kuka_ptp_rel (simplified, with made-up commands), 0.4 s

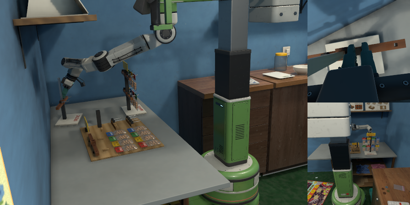R joints 13 67 74 53 -38 -68 -52, 894 -447 964, 49 -13 -86, -27 -96 -1, 13. Torso joints 548. Base. Camera 899 1550 1459, -29 -91 -29, -95 31 -6

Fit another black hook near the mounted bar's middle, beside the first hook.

PTP_REL {A1 0.24, A2 -0.57, A3 -0.11, A4 -0.76, A5 0.32, A6 0.98, A7 0.40}
GRIP(7.8)
